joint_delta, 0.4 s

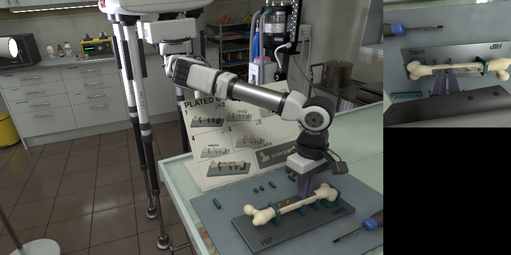R joints 21 99 -109 56 -71 80 27, 906 57 87, 0 0 -100, 8 -100 0, 8. Torso joints 672. Base. Camera 1256 -398 552, -82 35 -45, 43 90 -7

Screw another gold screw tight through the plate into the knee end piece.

R491514467494531488973493
